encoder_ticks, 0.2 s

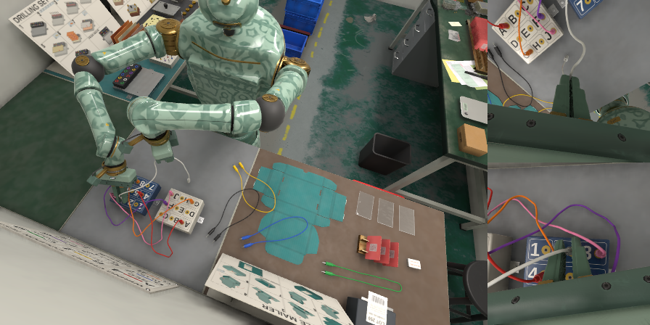R joints 103 36 -104 87 -127 60 -150, 670 -177 76, 53 15 -84, 26 -97 -1, 10. L joints 122 2 -96 69 -106 114 -21, 521 -30 241, 0 0 -100, -77 -64 0, 2. Torso joints 256. Base. Camera 761 273 875, -44 -11 -89, -36 93 6
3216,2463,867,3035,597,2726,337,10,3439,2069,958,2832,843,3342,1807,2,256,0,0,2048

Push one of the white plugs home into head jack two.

3202,2457,864,3026,594,2716,341,0,3439,2067,957,2827,844,3343,1803,0,255,0,0,2048
